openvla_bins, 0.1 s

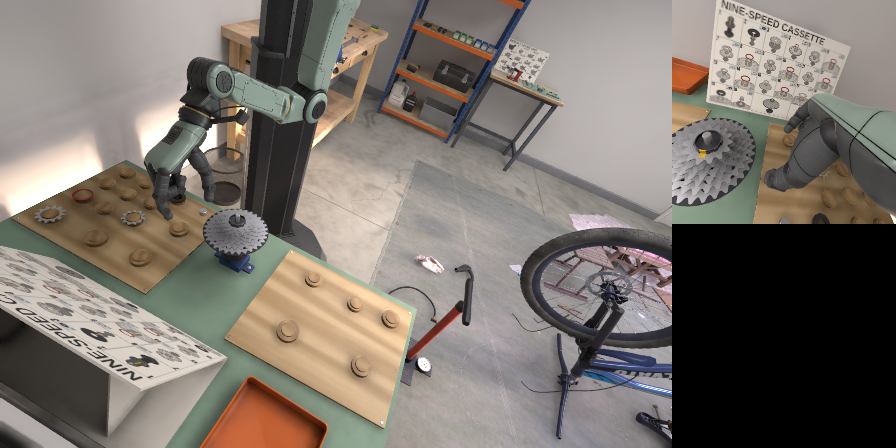R -317 -44 665, -3 83 56, -59 44 -68, 50, tips 20 9 149, 20 104 150, 8 52 90, -13 48 80. Base. Camera 637, 26 -68 -68

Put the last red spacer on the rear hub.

111 126 132 128 128 128 81 129 131 121 129 126 124 128 128 128 128 128 128 128 128 128
